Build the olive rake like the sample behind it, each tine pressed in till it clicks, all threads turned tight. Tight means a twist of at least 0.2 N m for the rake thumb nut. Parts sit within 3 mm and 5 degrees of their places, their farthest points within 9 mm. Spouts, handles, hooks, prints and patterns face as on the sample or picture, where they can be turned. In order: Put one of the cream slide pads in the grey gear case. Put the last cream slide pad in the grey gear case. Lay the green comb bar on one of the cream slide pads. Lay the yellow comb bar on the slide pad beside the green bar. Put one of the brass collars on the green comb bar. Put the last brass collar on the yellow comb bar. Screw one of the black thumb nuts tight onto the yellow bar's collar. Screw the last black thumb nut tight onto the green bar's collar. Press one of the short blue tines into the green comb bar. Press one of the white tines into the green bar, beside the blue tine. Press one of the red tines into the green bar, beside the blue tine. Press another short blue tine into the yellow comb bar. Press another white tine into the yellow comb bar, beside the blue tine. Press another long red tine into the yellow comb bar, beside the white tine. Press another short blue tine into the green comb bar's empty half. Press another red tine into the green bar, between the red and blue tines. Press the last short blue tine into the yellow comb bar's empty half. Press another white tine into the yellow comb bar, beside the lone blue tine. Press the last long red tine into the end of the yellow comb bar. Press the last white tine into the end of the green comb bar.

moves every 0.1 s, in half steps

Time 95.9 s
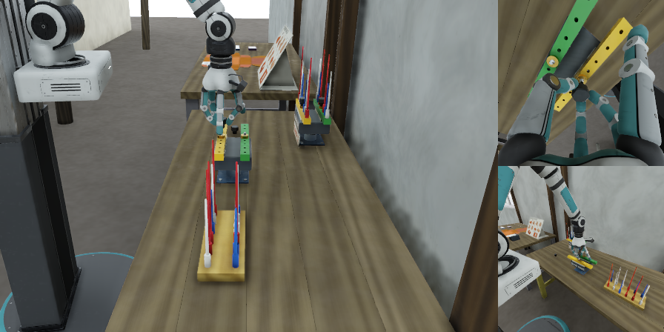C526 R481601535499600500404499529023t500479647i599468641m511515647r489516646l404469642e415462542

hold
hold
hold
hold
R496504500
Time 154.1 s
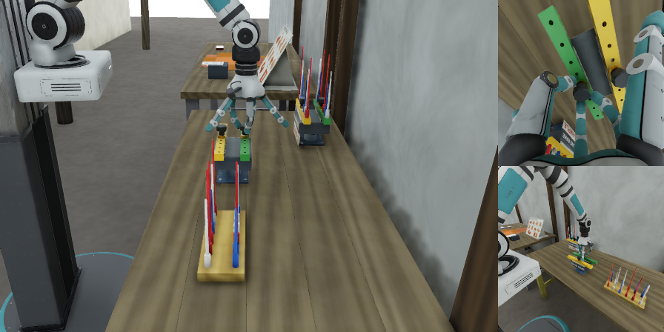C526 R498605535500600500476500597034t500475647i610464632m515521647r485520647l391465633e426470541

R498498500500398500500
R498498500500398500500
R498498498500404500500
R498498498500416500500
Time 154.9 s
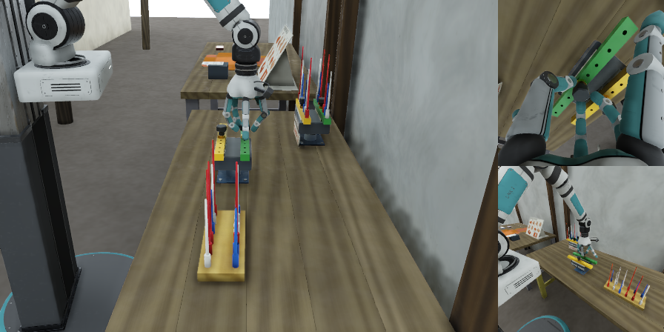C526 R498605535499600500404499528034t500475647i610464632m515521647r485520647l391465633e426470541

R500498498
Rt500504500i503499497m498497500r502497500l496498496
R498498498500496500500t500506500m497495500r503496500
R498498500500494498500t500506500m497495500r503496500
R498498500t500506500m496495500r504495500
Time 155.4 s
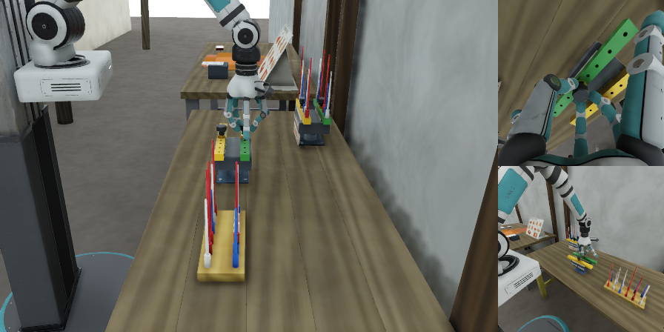C526 R498605535499600500404500527026t500479647i610464632m513518647r487517647l390464632e426470541

R498498498500498500500t500502499m499498499r501499499
Rt500505497i502499498m497496497r503497498l498500499
R498500498500514500500t500506496i499500501m496495496r503496497l502501501
R498498500500542500500t500505498i497501502m497496498r503497498l503501503
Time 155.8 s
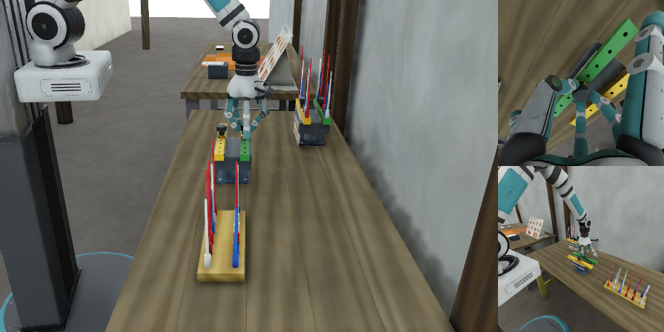C526 R498605535500600500404500527024t500481647i610464632m512516647r488517647l389464631e426470541

R498498500500570500500t500504498i497501502l506502505
R498498498500590500500i498501502l506502505
R498498498500600500500t500505497i494502504m495496497r502496498
R498498500500602500500t500506497l504501503
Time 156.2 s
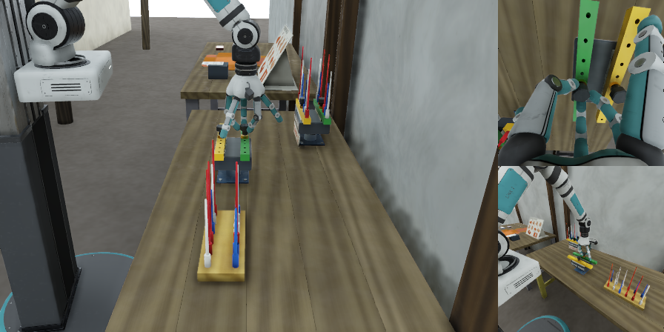C526 R498605535500600500440500580024t500481647i606466636m512516647r488517647l396466637e426470541

R498498500500604500500i495502504l504501503
R500498500500604500500i494502504l504501503
R500498498500604500500
R498498498500604498500i497501502
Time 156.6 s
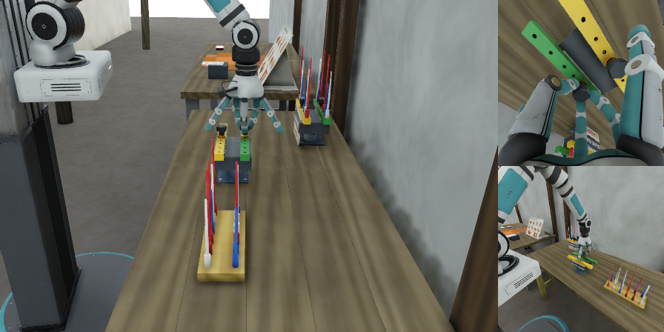C526 R498605535500600500515500599023t500481647i598468641m512516647r488516647l400467640e426470541

R498498500500604498500i498501501l500500499
R500498500500604500500
R500498500500604500500i498500501l501500500
R500498500500604500500i498500501l505502503
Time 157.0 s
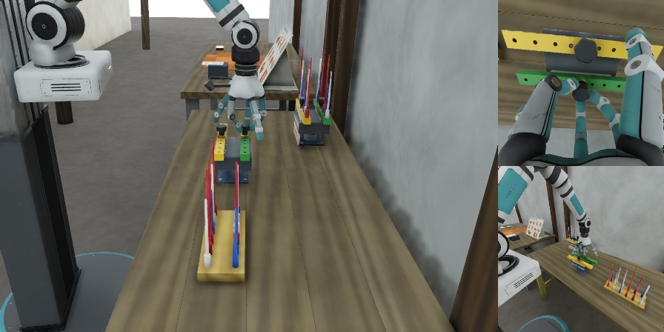C526 R498605535500600500581500559023t500481647i596469642m512516647r488516647l401468640e426470541

R500498498500604500500
R500498498500604500500
R500498498500604500500
R500498498500604498500
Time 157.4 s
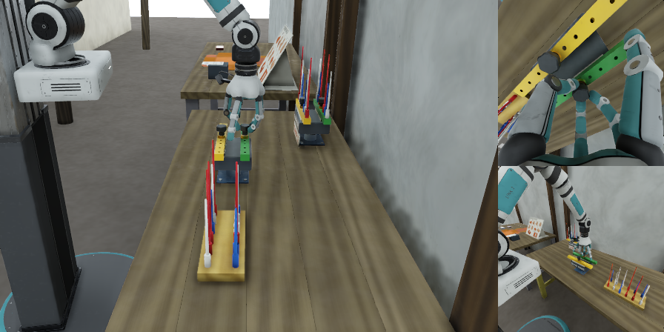C526 R498605535500600500599500484023t500481647i594469643m512516647r488516647l406469643e426470541

R500498498500604498500
R500498498500604500500
R500498498500604500500
R498498498500604498500
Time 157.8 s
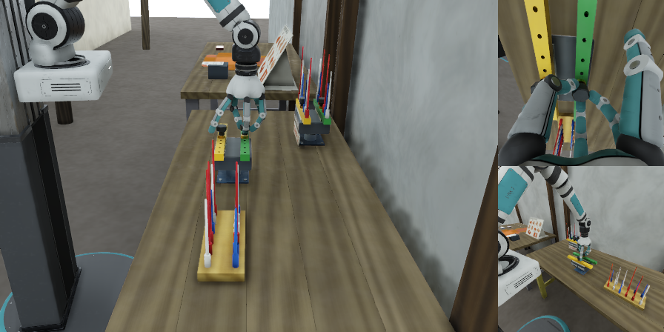C526 R498605535499600500558500418023t500481647i594469643m512516647r488516647l406470643e427470541

R498498498500604498500
R498498498500604500500
R500498498500604500500
R500498498500604500500
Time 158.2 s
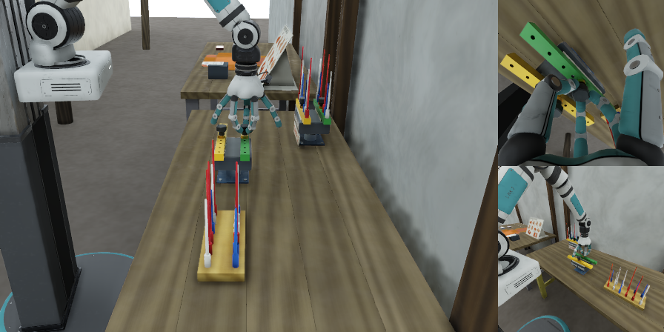C526 R498605535500600500483500402023t500481647i594469643m512516647r488516647l406470643e426470541

R498498498500604500500
R498498498500602498500
R498498498500602498500
R498498498500602500500
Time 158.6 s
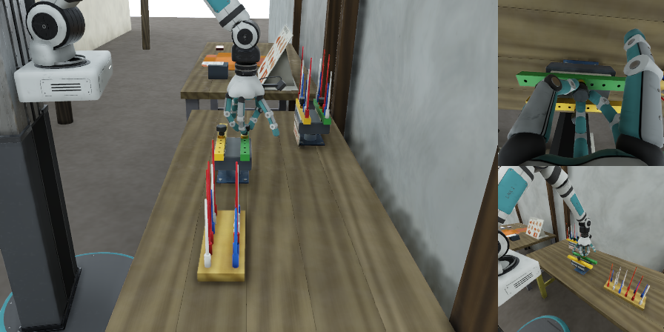C526 R498605535500600500424500435023t500481647i594469643m512516647r488516647l406470643e426470541

R498498498500590500500
R498498500500570500500
R498498500500538500500
R498498498500512500500
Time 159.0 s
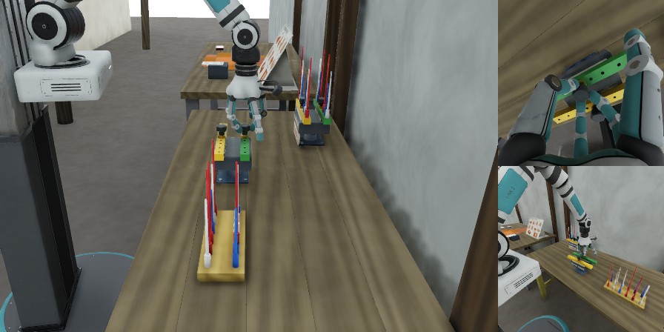C526 R498605535500600500400500491023t500481647i594469643m512516647r488516647l406470643e426470541

hold
hold
R498498500500496500500t500504498m497498498r502497498
R498498500500488500500t500501500m499499500r501499500
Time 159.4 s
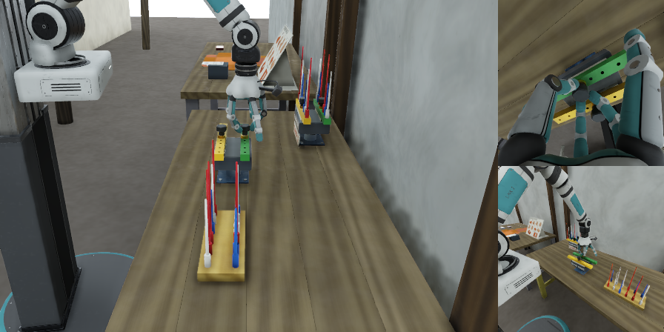C526 R498605535500600500400500490023t500481647i594469643m512516647r488516647l406470643e426470541

R498498498500464500500t500499500m500501500r500501500
R498498498500440500500r500501500
R498498500500418500500t500499500m501500500r500501500
R498498500500404500500m501501500r500501500
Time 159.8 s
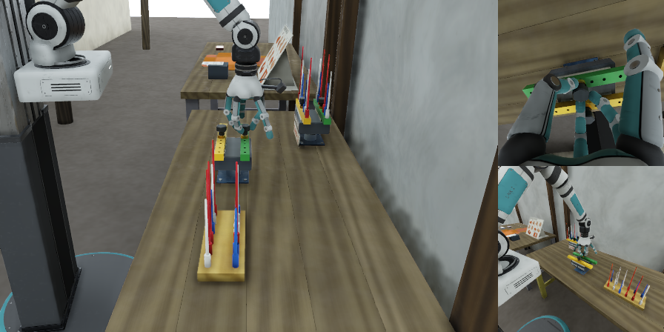C526 R498605535500600500409500458026t500479647i594469643m512517647r486517647l406470643e426470541

R498498498500398500500t500497500m503503500r499503500
R500498498500398500500t500496499m504504499r498503499
R500498498500398500500i503499498m502502499l497499498
R498500500500398500500i511497493m501501500r499501500l489496493
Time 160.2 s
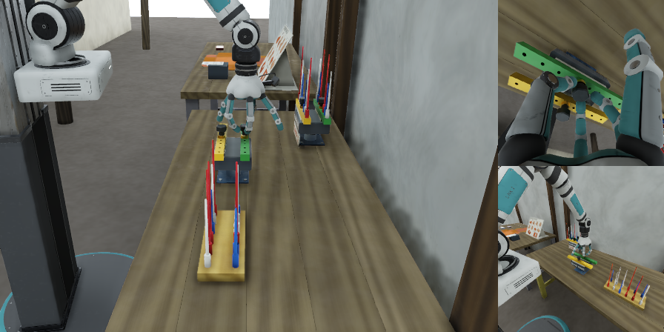C526 R498605535500600499464499407033t500476647i594469643m515520646r485520647l406470643e426470541

R498500500502398500500i513496491l487496491
R498498498502396500500i512496491l488496491
R498498498500396500500i509497493l491497493
R498498498500398500500i506498495l494498495
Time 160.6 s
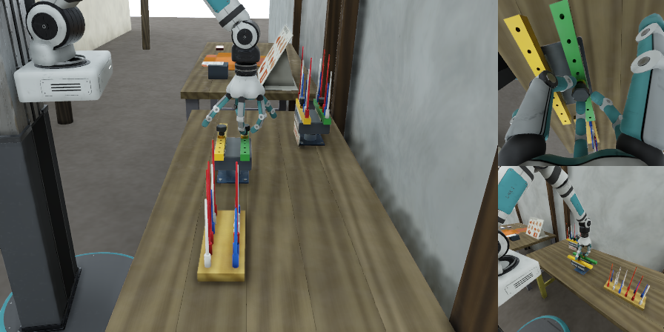C526 R498605535500600500549500413035t500475646i609465632m515521647r485520647l391465632e426470541

R498498500500398500500
R498498500500398500500i501500499l499500499
R498498500500398500500l498499498
R500498498500398500500i502499498l497499497
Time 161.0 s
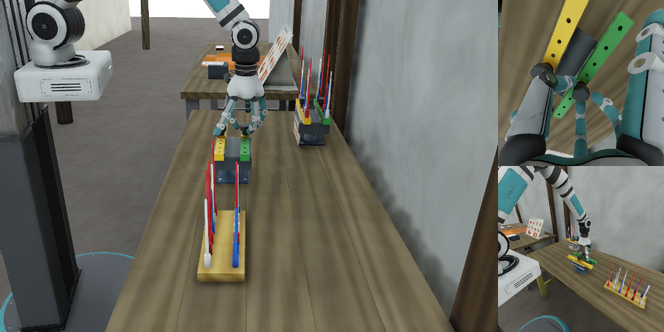C526 R498605535500600500596500472035t500475646i611464631m515521647r485520647l389464631e426470541

R500498498500398500500
R498500498500398500500
R498500498500398500500i501500499
R498498500500398500500
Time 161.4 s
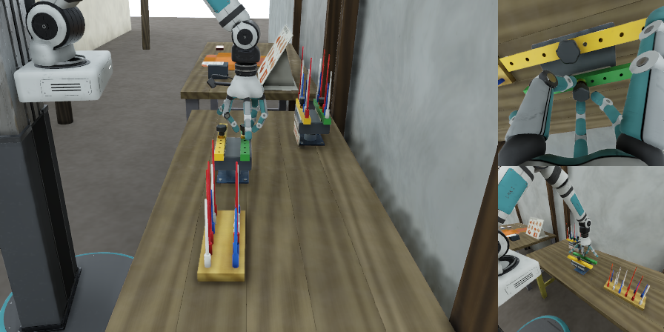C526 R498605535500600500592500539035t500475646i612463630m515521647r485520647l388464630e426470541

R498498500500398500500
R498498500500396500500i502499498
R498498498500396500500
R498498498500398500500i502499498
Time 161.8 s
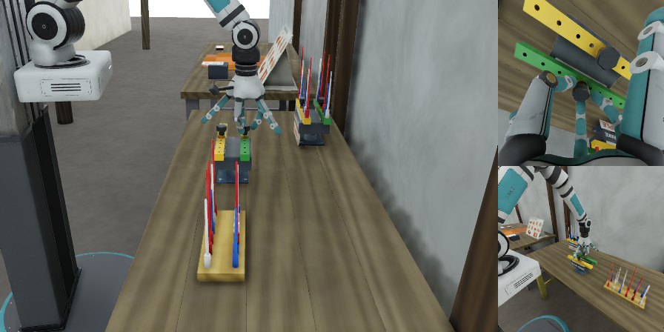C526 R498605535500600500528500596035t500475646i612463630m515521647r485520647l388464630e426470541

R498498498500398500500
R498498500500398500500
R498498500500398500500
R500498498500398500500
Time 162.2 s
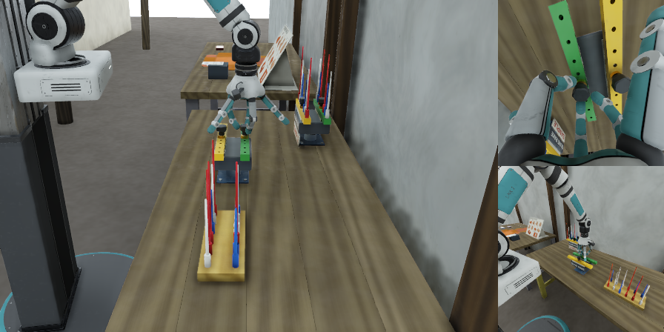C526 R498605535500600500453500588035t500475646i613463629m515521647r485520647l388464630e426470541

R500498498502398500500
R498498498502408500500
R498498498500422498500
R498498500500450498500
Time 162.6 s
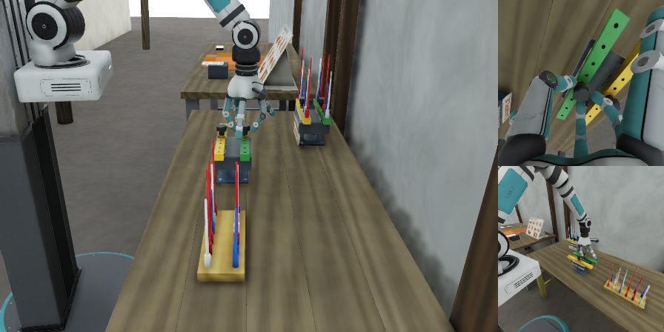C526 R498605535500600500407500537035t500475646i613463629m515521647r485520647l388464630e426470541

R498498500500480500500
hold
hold
R498500498500496500500t500502500m498498500r502498500l499500499
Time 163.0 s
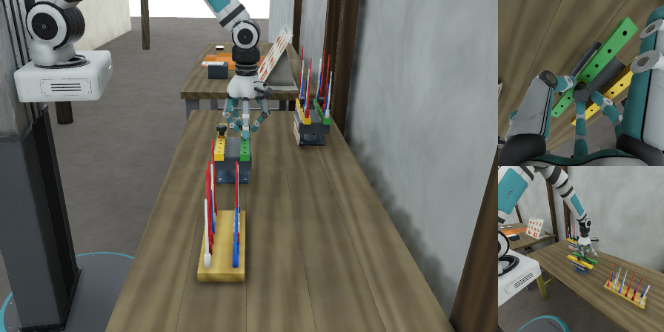C526 R498605535500600500404500529035t500475646i613463629m515521647r485520647l388464630e426470541

R498500498500494500500t500505500m497496500r504496500
R498498500500496500500m497496500r504496500
Rt500505500m497495500r504495500l498499498
Rt500505500m497495500r500499499
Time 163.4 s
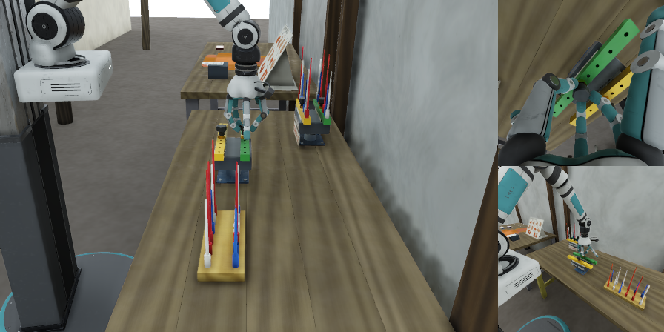C526 R498605535500600500403500526026t500479647i613463629m512517647r488517648l389464631e426470541

R498498498500504500500t500501499m499499499r501498498
R498500498500530500500t500504497i498501502m497497497r503495497l501500500
R498500498500558500500t500505497i495502505r504494497l504501503
R500498500500582500500t500504498i494502505r503495498l505502504
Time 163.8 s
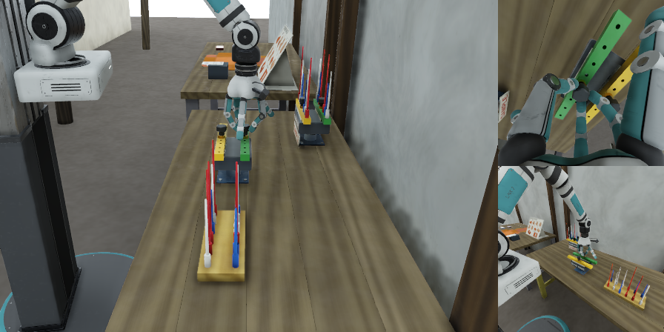C526 R498605535499600500409500541025t500480646i612463630m512516647r488517647l390464632e426470541

R500498500500598498500t500504498i494502505r503495498l503501502
R500498498500602498500t500505498i495502504m496497498r503494498l501500501
R498498498500604500500i494502505
R498498498500604500500i494502505l499500499
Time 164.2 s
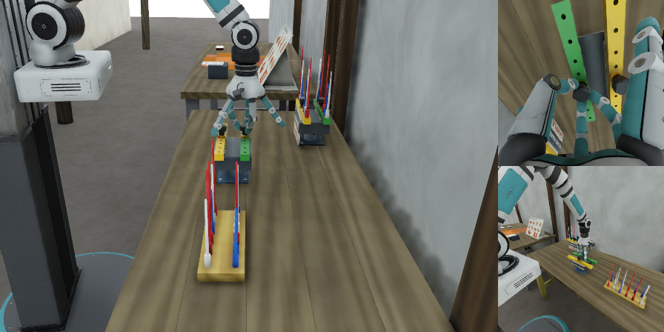C526 R498605535500600500468500595024t500480646i604466636m512516646r489517647l397466638e426470541

R500498498500604500500
R498498498500604500500i499500500l501501501
R498498498500604500500r502494497l503501502
R498498500500604500500
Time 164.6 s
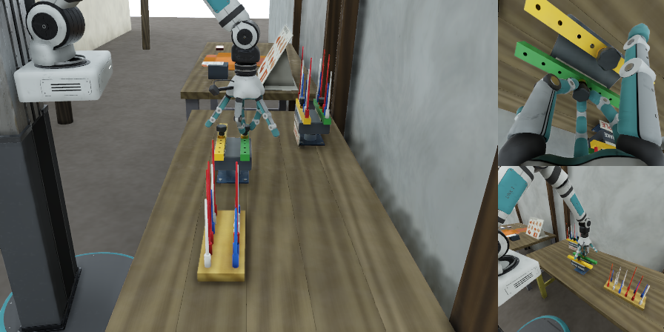C526 R498605535500600500545500589024t500480646i599468641m512516646r489517647l398467638e426470541

R498498498500604500500l501500501
R498498498500604500500m496498498l502500501
R500498498500604500500
R500498498500604500500r502494497l501500500
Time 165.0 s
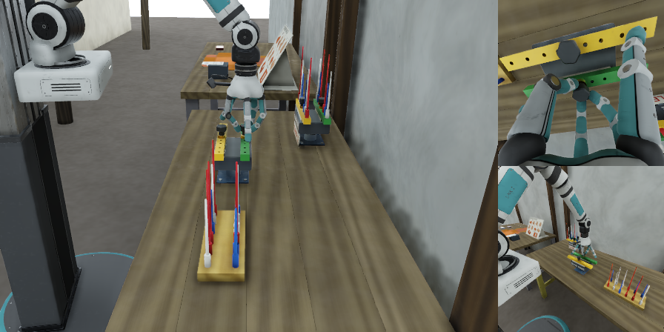C526 R498605535500600500592500540024t500480647i597468642m512516646r489517647l401467640e426470541

R498498498500604500500l501501501
R498498500500604500500l502501501
R498498500500604498500
R498498498500604498500
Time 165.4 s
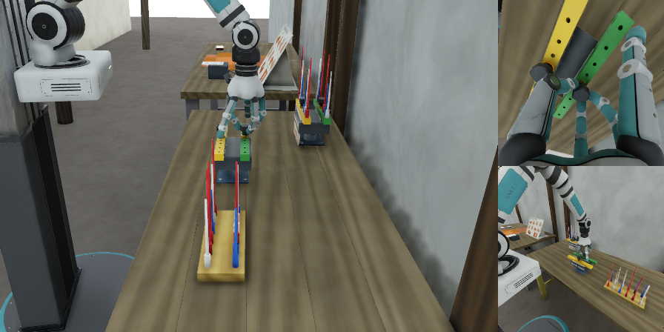C526 R498606535500600499589500454024t500480647i597468642m512516646r488517647l403469642e426470541

R498498498500604500500l502501501
R498498498500604500500
R498498498500604500500l503501501
R498498498500604500500
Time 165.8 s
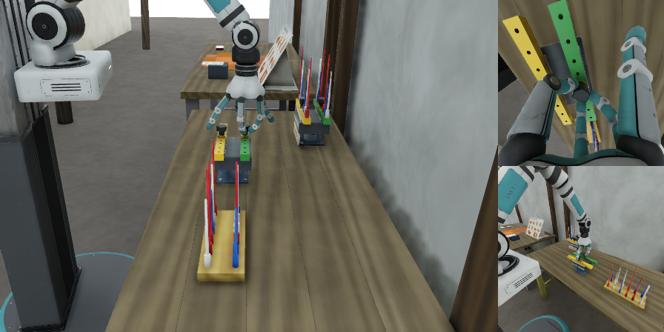C526 R498606535500600499539500408024t500480647i597468642m512516646r488517647l405469642e427470541

R498498500500604498500
R498498500500604498500
R500498498500602500500
R500498498500602500500
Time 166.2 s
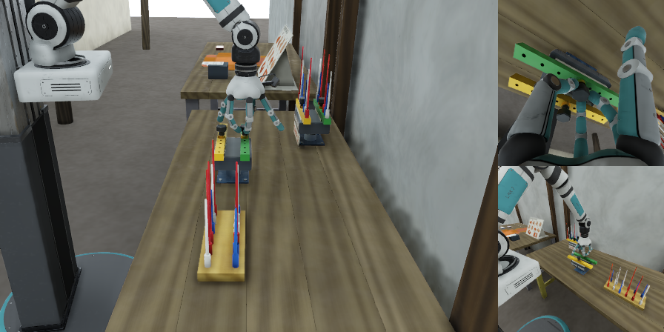C526 R498606535500600500453500412024t500480647i597468642m512516646r488517647l407470643e427470541

R498498500500604500500
R498498500500604500500
R500498498500594500500
R500498498500580498500
